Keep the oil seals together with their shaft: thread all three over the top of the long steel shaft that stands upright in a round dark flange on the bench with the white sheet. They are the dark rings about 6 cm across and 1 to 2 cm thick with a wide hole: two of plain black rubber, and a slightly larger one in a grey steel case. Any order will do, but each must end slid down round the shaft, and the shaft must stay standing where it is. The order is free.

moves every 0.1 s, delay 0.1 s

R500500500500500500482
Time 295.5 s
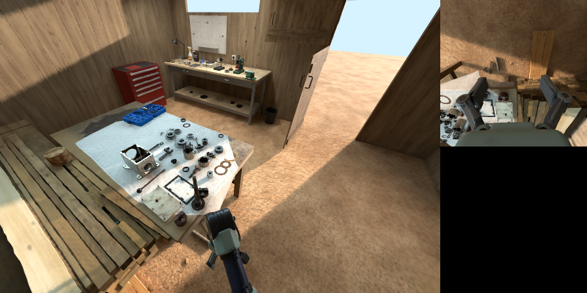C539 R497680305500600500444500417096e523645237

R502500502500498500500
R504500505500496500500
R508500510500491500500
R513500515500486500500
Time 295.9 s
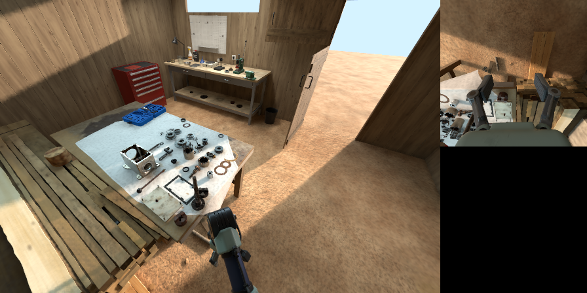C539 R498681306500600500448500415078e523645237

R516500519500483500500
R517500521500482500500
R517499521500482499500
R517499521500482498500
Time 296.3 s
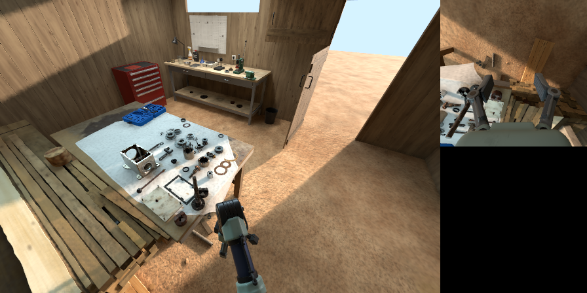C539 R505681315500600499474499404078e525641244

R515499519500483496500
R513499517500484492500
R512499516500485488500
R510498515500487486500
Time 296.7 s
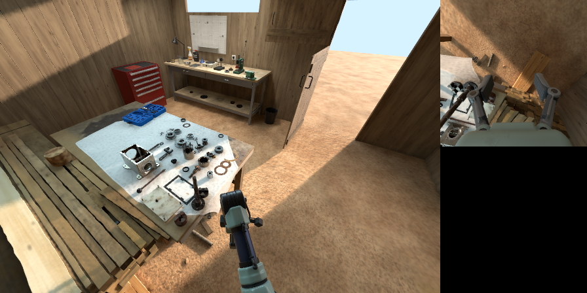C539 R511680322508600499495500400078e525638249

R510499514501488486500
R510499514502488486500
R510499513502487485500
R509499513503487485500
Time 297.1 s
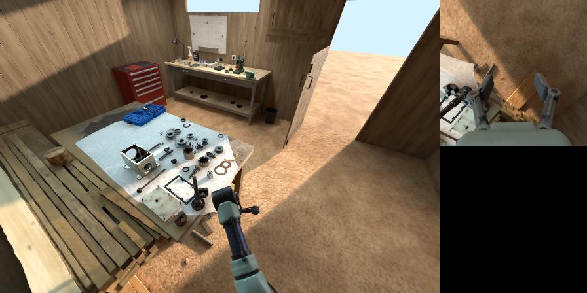C539 R515680328528596504513500401078e521634253

R510499513504487486500
R510499514504487486500
R509499513505487486500
R509499513506487486500
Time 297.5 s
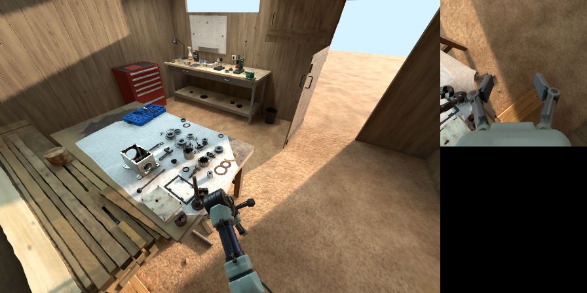C539 R519680334545588515532499405078e519633253

R510500512506487487500
R510500513507487487500
R510500512508488488500
R509500512508488488500
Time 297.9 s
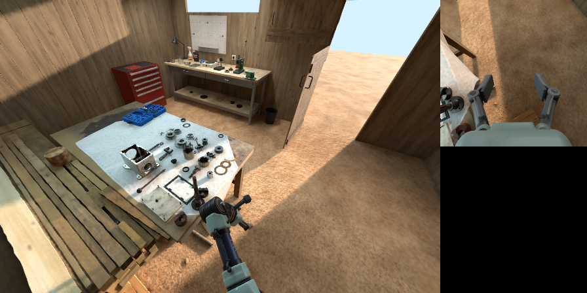C539 R523679339557576532549500413078e518636250

R509500511508488488500
R509500511508488489500
R508500509507489491500
R506500506506493494500
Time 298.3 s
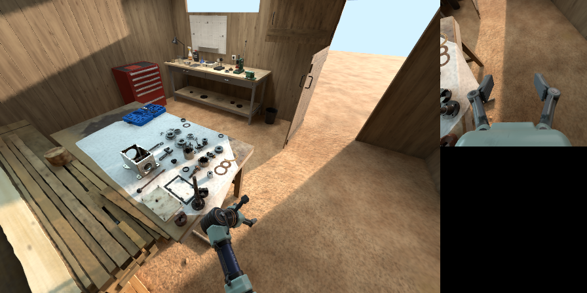C539 R527679344561562549563499423078e519640245

R503500503504496497500
hold
hold
hold
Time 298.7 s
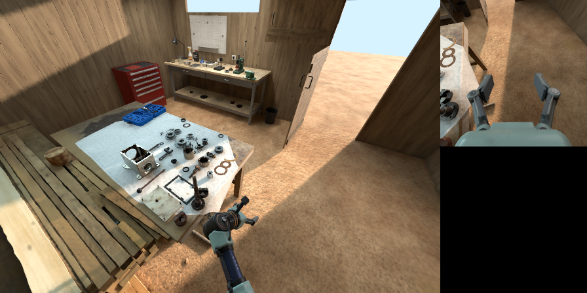C539 R528679345561557555567500426078e521642242

B501500500
B504498499
B508496498
B513495497
B517493496
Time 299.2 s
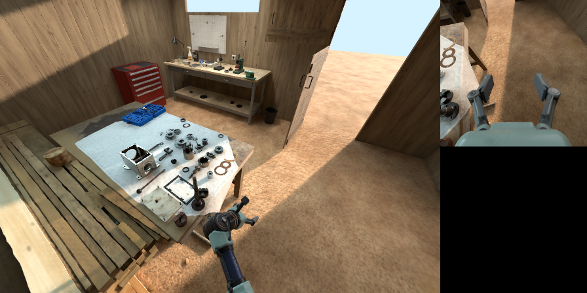C539 R528679345561557555567500426078e521642242

B521491494
B526489493
B530488492
B533487492
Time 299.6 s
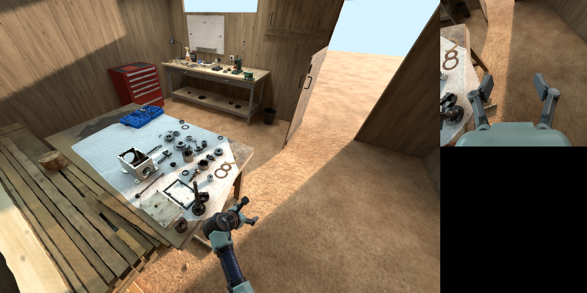C539 R528679345561557555567500426078e520642244

B536485491
B540483490
B544481489
B548480488
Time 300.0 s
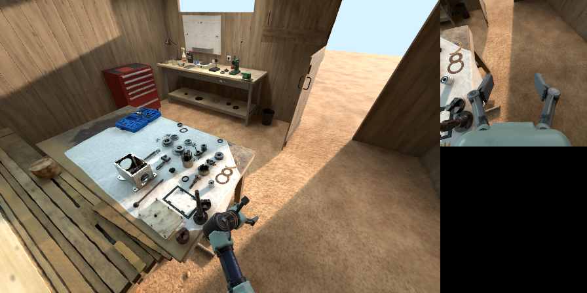C539 R529679345561557555567500426078e520642244

B550479487
B553477486
B556476486
B558475485
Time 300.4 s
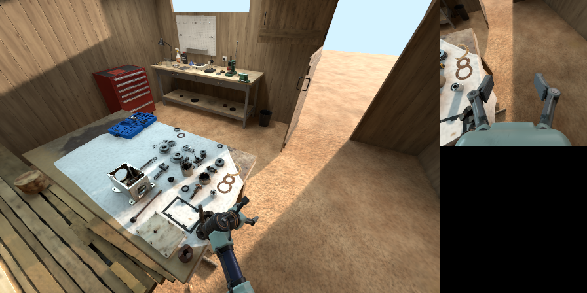C539 R528679345561557555567500426078e521642242

B561474485
B563473484
B564473484
B567472483
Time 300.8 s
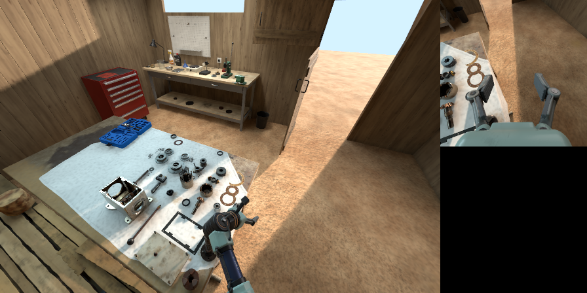C539 R528679345561557555567500426078e519642245

B569471482
B569470482
B569470482
B572469482
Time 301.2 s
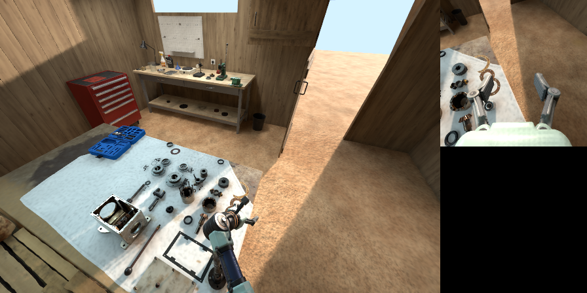C539 R528679345561557555567500426078e521642242

B572469482
B573469482
B572469481
B571470482
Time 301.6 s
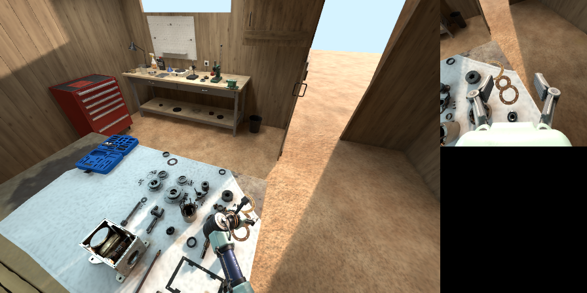C539 R528679346561557555567500426078e519642246

B571470482
B571470482
B569470482
B567471483
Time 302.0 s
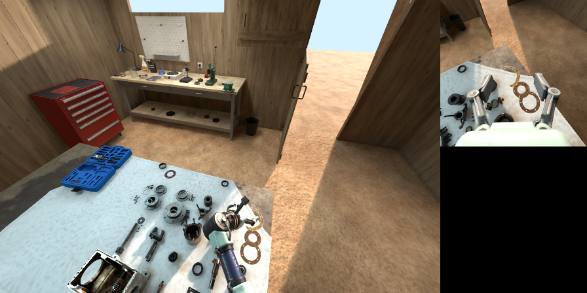C539 R528679346561557555567500426078e519642245

B567471483
B564473483
B562473484
B560474485
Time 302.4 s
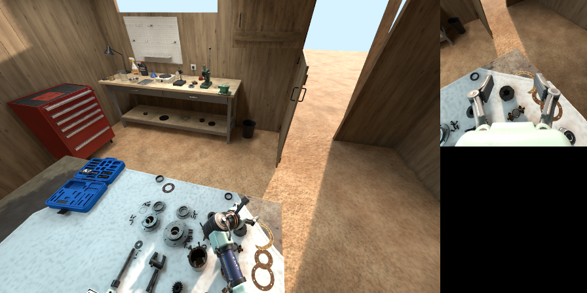C539 R528679346561557555567500426078e521642242

B557476486
B556477486
B553478486
B549479487
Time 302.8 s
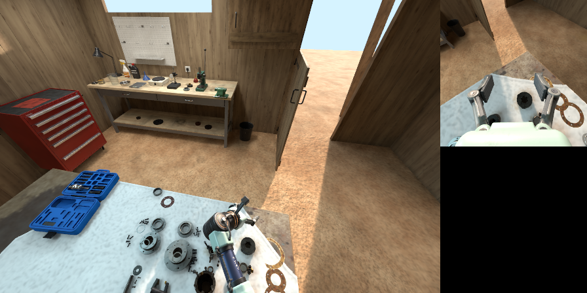C539 R528679346561557555567500426078e521642242

B545481488
B543482489
B539484490
B536485491
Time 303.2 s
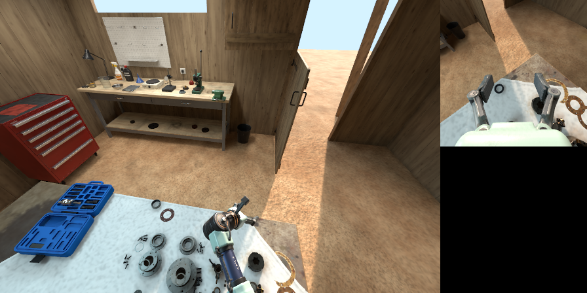C539 R528679345561557555567500426078e521642242

B531487493
B527488493
B523490494
B519492495
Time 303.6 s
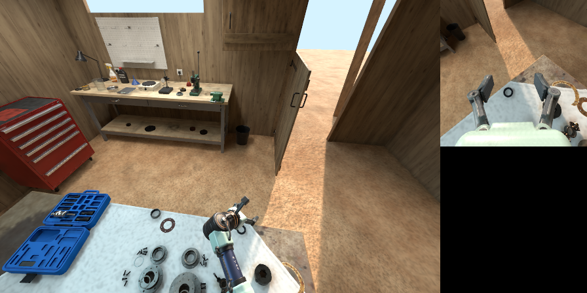C539 R528679346561557555567500426078e521642242

B516494496
B511496497
B507497498
hold
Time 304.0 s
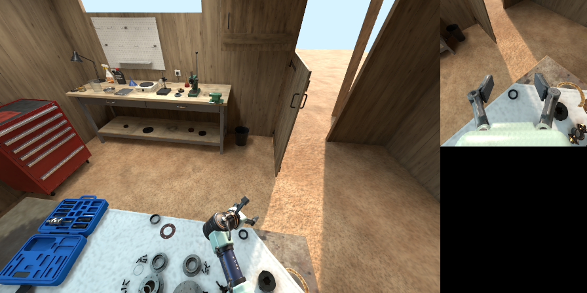C539 R528679346561557555567500426078e521642242

hold
hold
hold
hold
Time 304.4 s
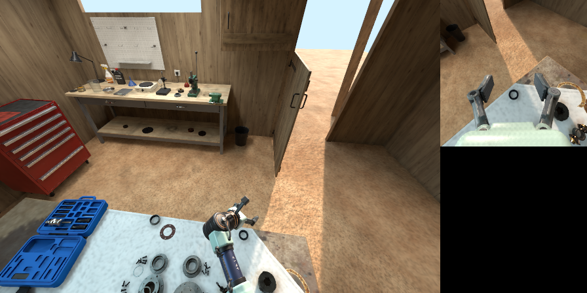C539 R528679345561557555567500426078e521642242

R500502500
R500506500e500506500
R500511500e500512500
R500516500e500518500
R500521500e500520500
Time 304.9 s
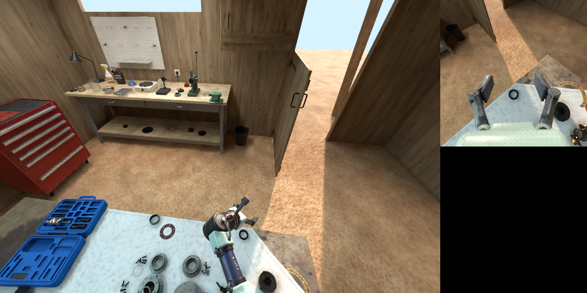C539 R528680345561557555567500426078e521643242

R500526500e500522500
R500526500e500522500
R500523500e500522500
R500522500e500521500
